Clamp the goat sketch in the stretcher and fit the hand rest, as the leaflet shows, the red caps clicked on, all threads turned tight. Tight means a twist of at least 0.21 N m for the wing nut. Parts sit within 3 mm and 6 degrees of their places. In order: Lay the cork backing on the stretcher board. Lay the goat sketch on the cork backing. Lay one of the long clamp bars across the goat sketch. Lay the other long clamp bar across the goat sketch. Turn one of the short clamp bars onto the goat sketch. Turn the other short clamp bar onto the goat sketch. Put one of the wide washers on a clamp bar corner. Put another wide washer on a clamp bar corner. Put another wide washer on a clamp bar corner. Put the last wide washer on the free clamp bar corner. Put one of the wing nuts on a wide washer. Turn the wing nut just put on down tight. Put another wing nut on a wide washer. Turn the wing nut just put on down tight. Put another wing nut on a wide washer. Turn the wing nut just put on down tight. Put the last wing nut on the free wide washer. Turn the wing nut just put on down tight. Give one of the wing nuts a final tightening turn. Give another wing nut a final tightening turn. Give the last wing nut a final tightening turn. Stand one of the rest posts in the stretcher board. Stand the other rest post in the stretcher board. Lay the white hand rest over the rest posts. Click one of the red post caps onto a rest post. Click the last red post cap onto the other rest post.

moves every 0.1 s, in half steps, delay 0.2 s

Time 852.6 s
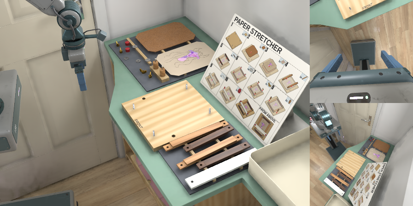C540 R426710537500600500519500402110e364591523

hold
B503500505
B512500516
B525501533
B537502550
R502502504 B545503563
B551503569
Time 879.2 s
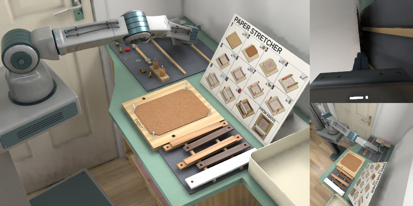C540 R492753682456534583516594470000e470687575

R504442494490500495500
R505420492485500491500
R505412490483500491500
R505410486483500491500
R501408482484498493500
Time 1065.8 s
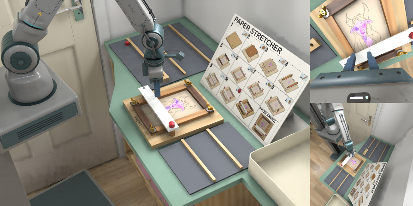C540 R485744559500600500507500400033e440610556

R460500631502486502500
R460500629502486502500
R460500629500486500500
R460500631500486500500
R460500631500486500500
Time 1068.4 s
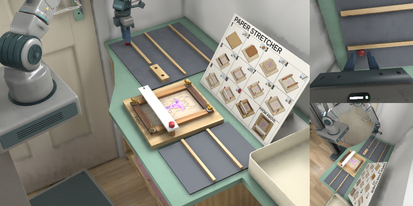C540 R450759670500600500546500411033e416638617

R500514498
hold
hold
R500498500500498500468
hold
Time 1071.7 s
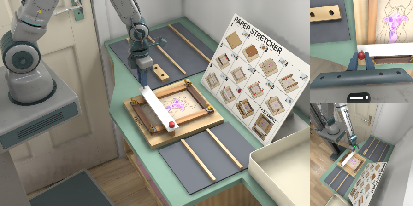C540 R473745571500600500546500411019e435608561

R500512500
R500524500
R500520500
hold
hold
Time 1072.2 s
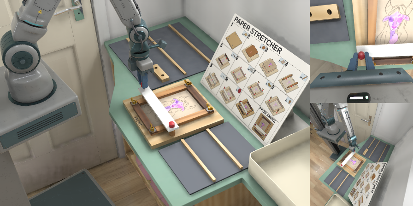C540 R473747571500600500546500411019e436609562

hold
hold
R500506500
R500514500
R500518500
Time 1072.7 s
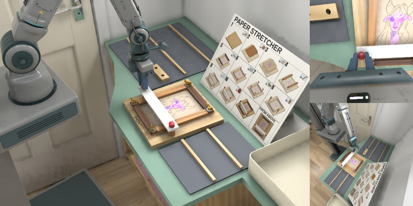C540 R473749571500600500546500411019e437610562

R500518500
hold
hold
R500510500
R500504500
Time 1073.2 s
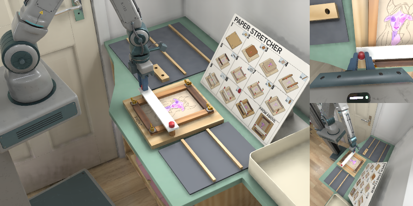C540 R473750571500600500546500411019e439611563

R500498500
R498492500
hold
R500494500
hold
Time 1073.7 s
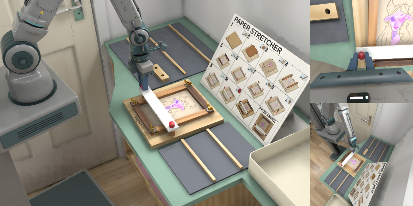C540 R473749571500600500546500411019e438610562

hold
hold
R500504500
R500508500
R500508500
R500502500500500500513
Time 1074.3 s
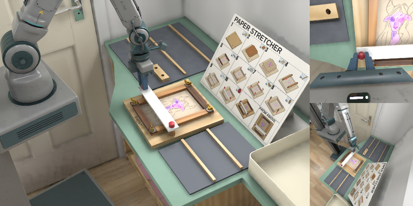C540 R473749571500600500546500411019e438610562

hold
hold
hold
R500496500
R498468498
R494438496
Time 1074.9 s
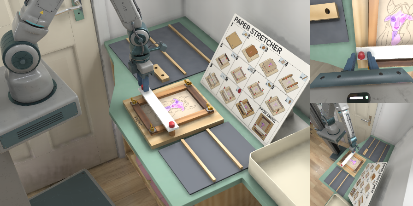C540 R473750571500600500546500411032e438611563

R475418490
R453414479
R432420468
R421430463
R428444467
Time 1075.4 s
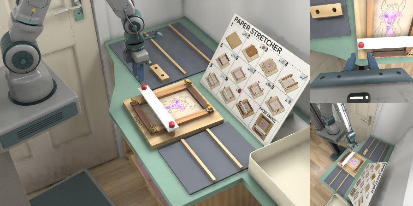C540 R468735569500600500546500411032e424600558

R444456476
R469476486
hold
hold
hold
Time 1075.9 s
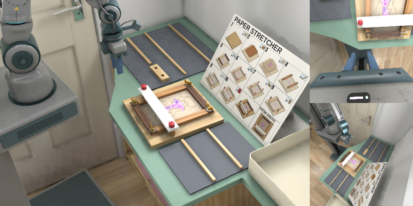C540 R452721562501600500546500411032e402591549

hold
hold
hold
hold
hold
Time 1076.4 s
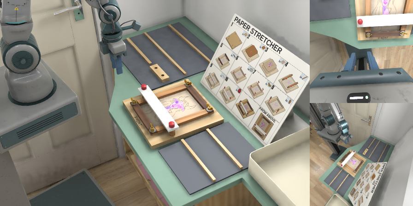C540 R452721562500600500546500411032e402591549

hold
hold
hold
hold
hold
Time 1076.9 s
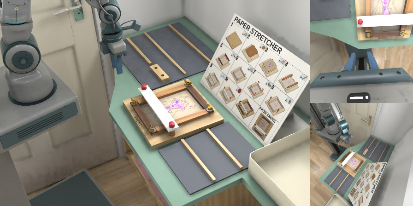C540 R452721562500600500546500411032e402591549

done
